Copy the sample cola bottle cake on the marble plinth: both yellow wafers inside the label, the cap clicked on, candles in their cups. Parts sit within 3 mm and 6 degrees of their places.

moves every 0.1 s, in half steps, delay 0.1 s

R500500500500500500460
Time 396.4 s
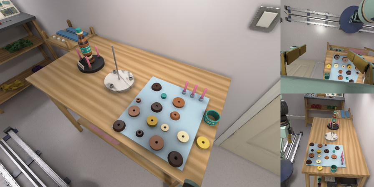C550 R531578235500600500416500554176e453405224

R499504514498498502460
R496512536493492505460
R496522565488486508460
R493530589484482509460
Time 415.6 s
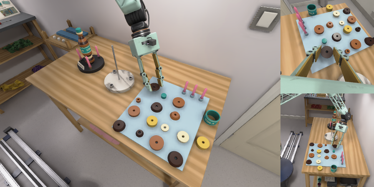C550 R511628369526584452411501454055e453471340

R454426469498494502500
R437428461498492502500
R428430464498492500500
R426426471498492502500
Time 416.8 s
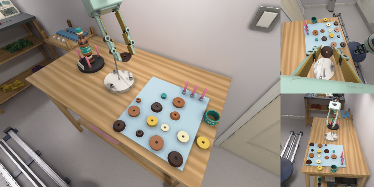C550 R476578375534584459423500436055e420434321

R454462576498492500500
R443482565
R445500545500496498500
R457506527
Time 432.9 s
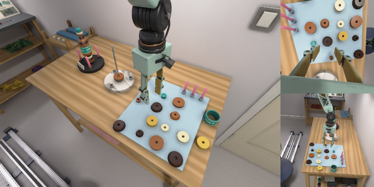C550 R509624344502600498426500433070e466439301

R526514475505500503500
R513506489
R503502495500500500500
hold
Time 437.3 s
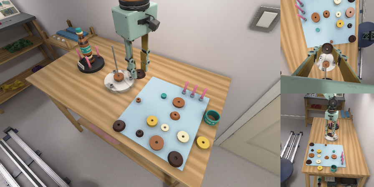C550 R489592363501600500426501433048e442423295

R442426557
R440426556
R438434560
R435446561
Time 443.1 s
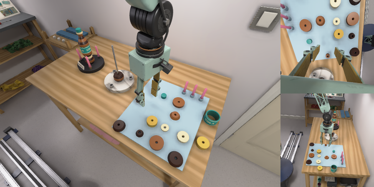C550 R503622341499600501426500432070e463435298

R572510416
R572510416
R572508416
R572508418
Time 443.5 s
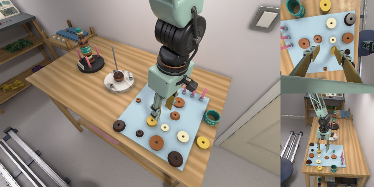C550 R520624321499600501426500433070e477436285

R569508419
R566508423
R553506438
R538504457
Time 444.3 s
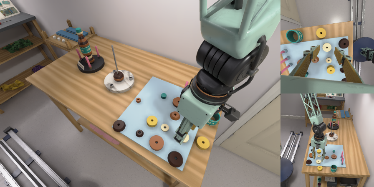C550 R536626302499600500426500433070e487438273

hold
R500514502500500500489
R500528502
R502538500
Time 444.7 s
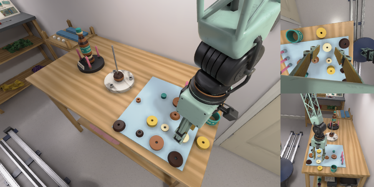C550 R536629303499600500426500433070e489440275

R502534500
R502526500500500498500
R500520500
hold
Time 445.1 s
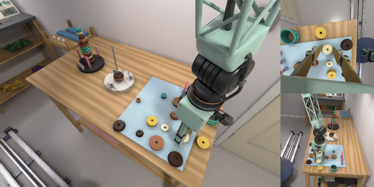C550 R536634303499600500426499433059e492443276

hold
hold
R500500500500500500482
hold
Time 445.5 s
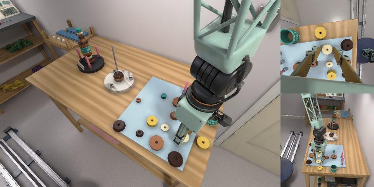C550 R536635303500600500426500433059e492444277

hold
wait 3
R500500502500500500493
R500500502500500500504
R500500500
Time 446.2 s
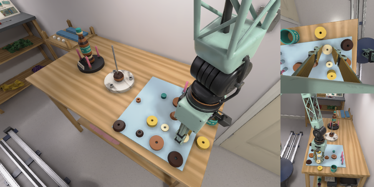C550 R536635303500600500426500433045e492444277

hold
hold
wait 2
R500476500
R498452502
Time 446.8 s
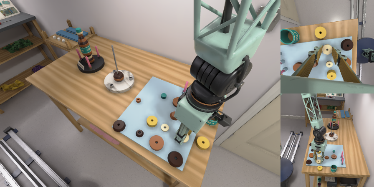C550 R536635303500600500426500433045e492444277

R487434513
R475436527
R459440548
R445444564
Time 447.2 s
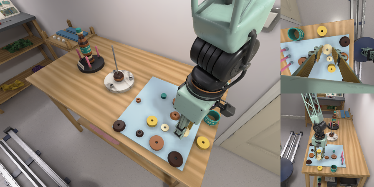C550 R533622307501600500426501433045e481434276

R436450574
R434450575
R434450575
R436450576
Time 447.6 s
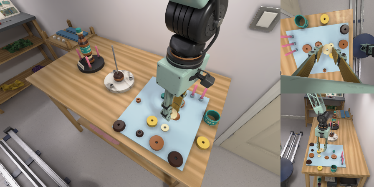C550 R521612320501600499426500433045e470428280

R436450576
R436448576
R434450575
R434450575
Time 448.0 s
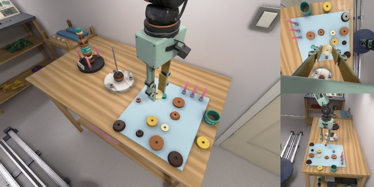C550 R506600338501600499426500433045e453422286

R436450576
R436450576
R434450574
R434450575
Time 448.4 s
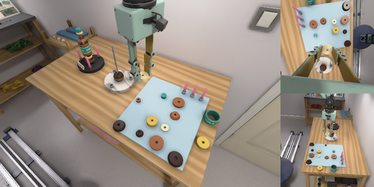C550 R492589354501600499426500433045e441419289

R434450575
R436450578
R436454578
R434460577
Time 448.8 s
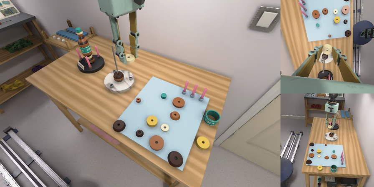C550 R479578370501600499426500433045e432417293

R434474577
R436490576
R449504562
R464512543
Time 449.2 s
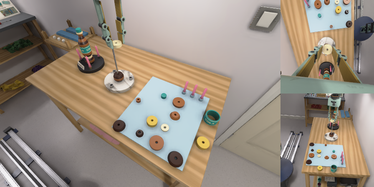C550 R466573384501600499426500433045e426419298

R481508522
hold
hold
hold
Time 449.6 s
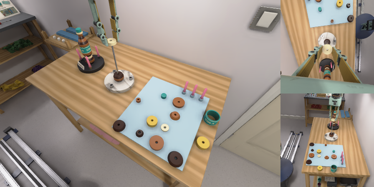C550 R461575390500600499426500433045e424421302

hold
hold
R500510500
R500518500
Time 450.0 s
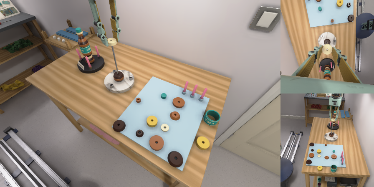C550 R461575389500600500426500433045e425421302

R500526500
R500532500
R500552500
R500574500
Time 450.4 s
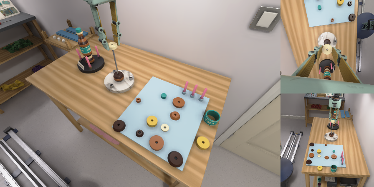C550 R461583389500600499426499433045e426424305

R502590500
R500598500
R500602500502500498500
R500600500
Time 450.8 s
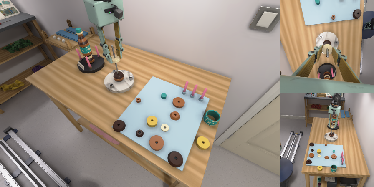C550 R462603390499600499426499433045e431433316

R500588500
R500572500
R500550500
R500530500
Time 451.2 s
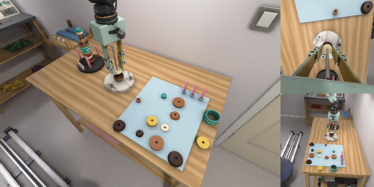C550 R462618389500600500426500433045e433439322

R500512500
hold
hold
hold
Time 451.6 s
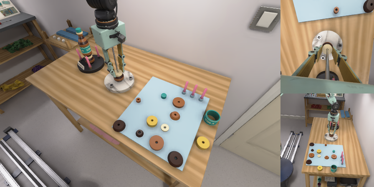C550 R462621389500600500426500433045e434441324

R500500500500500500513
hold
hold
hold
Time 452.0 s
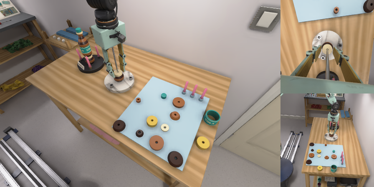C550 R462621390500600500426500433058e434441324

hold
hold
R514490485500500500511
R528480467
R536474457498500500500
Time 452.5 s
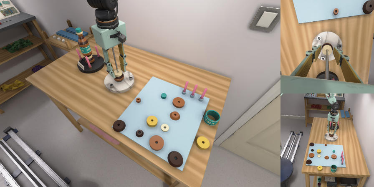C550 R464619386500600500426500433058e436440322

R536478459497500497500
R533488454493502494500
R535494446490504492500
R539500433485506486500
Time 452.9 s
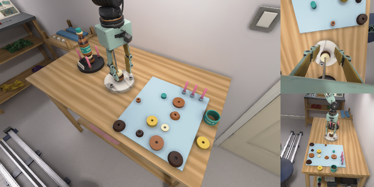C550 R472616376503600497425500434069e438436316

R547504418478506481500
R549506408474506480500
R551508409474506478500
R551508407474508478500
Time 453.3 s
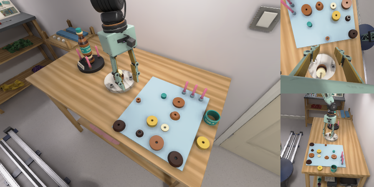C550 R482617358514597482422500437069e440436315

R551508411474508478500
R551508409472508479500
R551510409470506479500
R553510409470506479500
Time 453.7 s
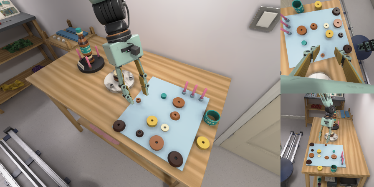C550 R491618341523592468419500441069e443438316

R553510409472506479500
R551510409472506479500
R551512409472506479500
R553512411470508479500
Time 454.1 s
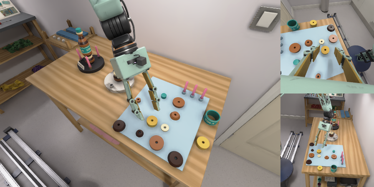C550 R503621320532580449416499446069e451446321

R553510409470508479500
R554512412471506481500
R553512409471506481500
R553512411471506481500
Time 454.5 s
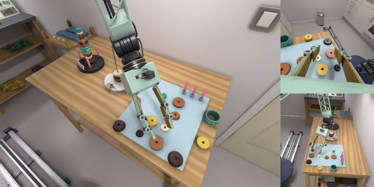C550 R513623303537567435413499450069e458454324

R549514417473504484500
R540510431476502487500
R529508451482502488500
R515504477490500492500
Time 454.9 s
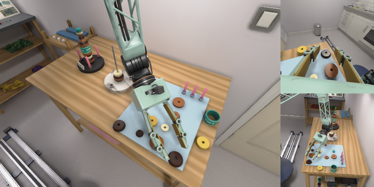C550 R523625286539551423411500454069e472468326

hold
hold
hold
hold
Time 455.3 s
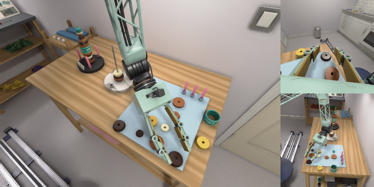C550 R523626285540549423411500454069e472470327

hold
R500516500
R500530500
R502540500
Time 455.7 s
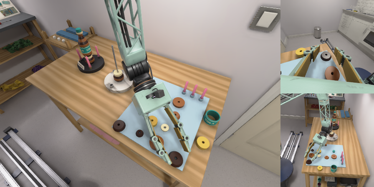C550 R523628285541549423411500454069e472471328

R500536500
R500530500
R500520500
hold
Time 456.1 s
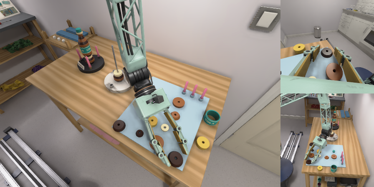C550 R524635285541548422411500454069e475479331

hold
hold
hold
R500502500500500500484
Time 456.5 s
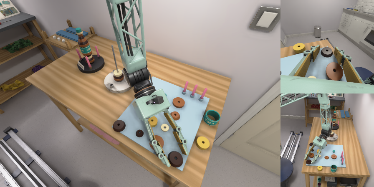C550 R524635285541548423411500454069e475479331

hold
hold
hold
hold
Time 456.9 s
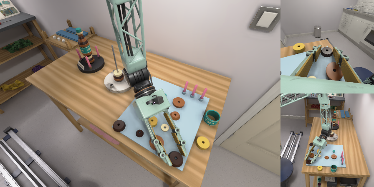C550 R524636285541548423411500454055e475479332

R500500500500500500496
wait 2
R500498500
R500496500
R500494500
R500494500
R500492500
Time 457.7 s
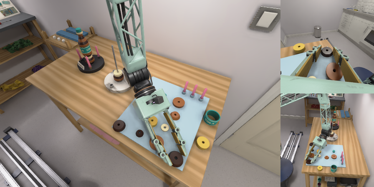C550 R524635285541549423411500454055e475478331

R500488500
hold
R500496500
hold
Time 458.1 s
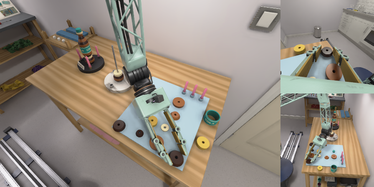C550 R524633285541549423411500454055e474476330

hold
R506492520503504497500
R514484540506506491500
R521476564511510488500
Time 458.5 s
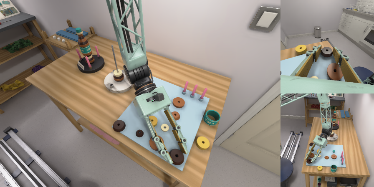C550 R525631289540549423410504456055e473475331

R528472578514512483500
R531468589515514481500
R532468587515514477500
R522480556520520466500
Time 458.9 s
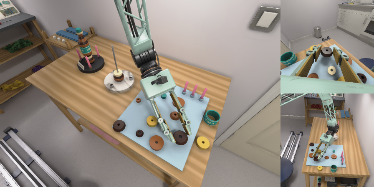C550 R531625306538552423407520468055e471473331

R510492519525528450500
R502500498530536441500
R498500498532540439500
R500500500532542439500
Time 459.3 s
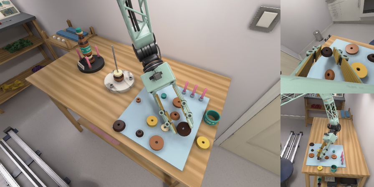C550 R532624309540552424419559498055e470473331

R500500500532542439500
R500500500532542439500
R500500500532542439500
R500500500532544439500
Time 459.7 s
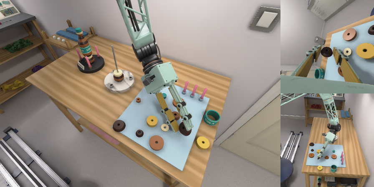C550 R532624309540552424458583536055e470473331

R500500500532544438500
R500500500532542438500
R500500500532542439500
R500500500532542439500
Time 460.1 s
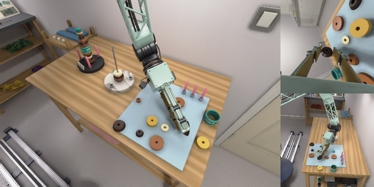C550 R532624309539552424512579560055e470473332

R500498500532542438500
R500498500532542438500
R500500500532542438500
R500500500531542441500
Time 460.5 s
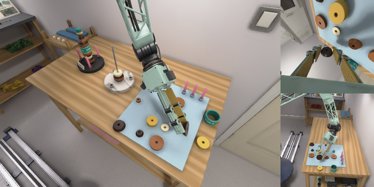C550 R532624309540552424562546564055e470473331

R500500500531538445500
R500508498524530456500
R500522500517520469500
R500532500511514480500
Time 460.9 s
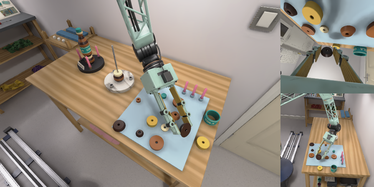C550 R532626309539553425585510552055e470474332

R498530500507510485500
R500528500507506489500
R500528500504504493500
R500526500
